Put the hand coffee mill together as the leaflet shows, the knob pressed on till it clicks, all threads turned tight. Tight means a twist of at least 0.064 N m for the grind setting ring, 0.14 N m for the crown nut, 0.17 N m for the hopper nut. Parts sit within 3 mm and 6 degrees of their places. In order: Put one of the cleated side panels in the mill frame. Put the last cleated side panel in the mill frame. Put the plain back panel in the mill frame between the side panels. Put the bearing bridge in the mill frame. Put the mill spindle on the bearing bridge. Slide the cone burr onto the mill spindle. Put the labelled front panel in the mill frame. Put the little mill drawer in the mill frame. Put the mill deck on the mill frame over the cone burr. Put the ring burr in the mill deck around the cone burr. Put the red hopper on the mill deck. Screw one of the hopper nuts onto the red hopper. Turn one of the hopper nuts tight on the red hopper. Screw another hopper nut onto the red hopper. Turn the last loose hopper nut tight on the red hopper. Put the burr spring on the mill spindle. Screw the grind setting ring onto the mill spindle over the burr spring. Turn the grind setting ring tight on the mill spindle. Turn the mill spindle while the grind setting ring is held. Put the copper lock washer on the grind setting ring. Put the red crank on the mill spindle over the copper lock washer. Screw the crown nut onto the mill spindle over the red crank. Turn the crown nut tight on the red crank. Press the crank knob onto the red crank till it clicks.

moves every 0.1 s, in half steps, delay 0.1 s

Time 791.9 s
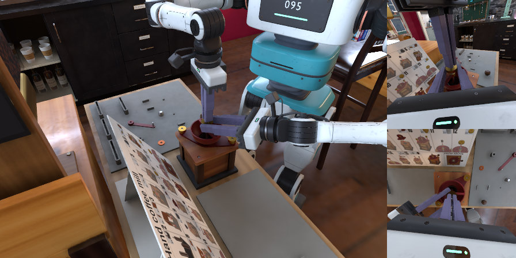C542 R506618393501600500459500591004e472563459 L504623394418529549551500586035e635599358

R499500499499402499500
R499500499499402499500
R501500499497402500500
R501500499497402500500
R501500499497402500500 L500500503
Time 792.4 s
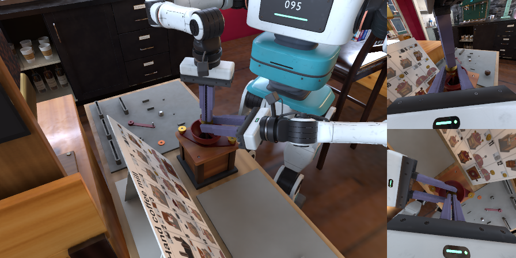C542 R506618393501600500402501520004e472563460 L504623394418529548551501586035e635599358

R500500497499402499500
R501500499499402499500
R503500497499402499500
R503500497499400499500
R504500498499400499500
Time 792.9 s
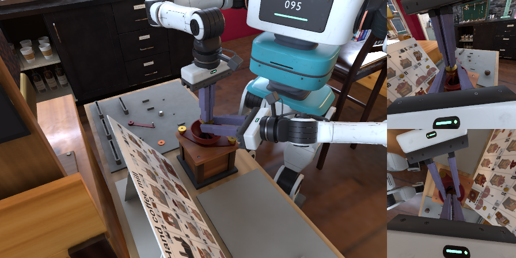C542 R505618393500600500426500433004e472562459 L504623394418529548551501586035e635599358

R504500498499402499500
R504500498499402499500
R503500500500402497500
R503500500500400497500 L500500503500502500497
R504500501499400499500
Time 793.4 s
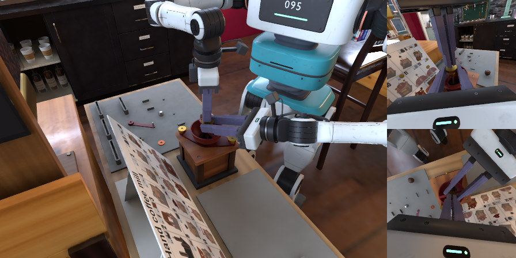C542 R505618393500600500510500401004e472562460 L504623394418529548551500586035e635599358

R503500500500408500500
R503500500500442500500
hold
R501500499500496500500
hold
